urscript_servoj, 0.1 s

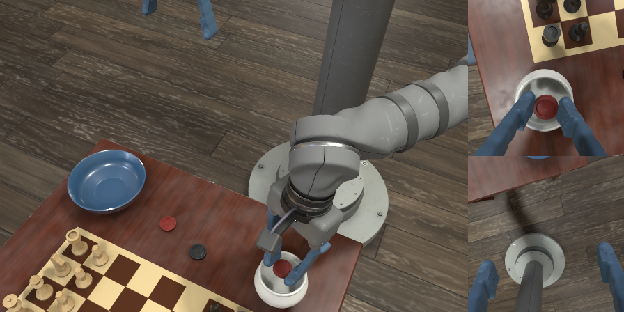R joints 94 37 -88 104 131 -114 100, 509 -146 278, 0 0 -100, 7 -100 0, 124. L joints 66 25 -67 56 90 -94 46, 711 234 87, 17 -3 -99, -17 -98 0, 29. Camera 1019 373 746, -51 -39 -76, -61 79 0
servoj([1.6394, 0.6540, -1.5443, 1.8177, 2.2938, -1.9861, 1.7469]) # right
rq_move(0) # right
servoj([1.1535, 0.4281, -1.1613, 0.9716, 1.5746, -1.6422, 0.7982]) # left
rq_move(196) # left

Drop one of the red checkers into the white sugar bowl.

servoj([1.1498, 0.4305, -1.1616, 0.9720, 1.5643, -1.6310, 0.7930]) # left
rq_move(254) # left
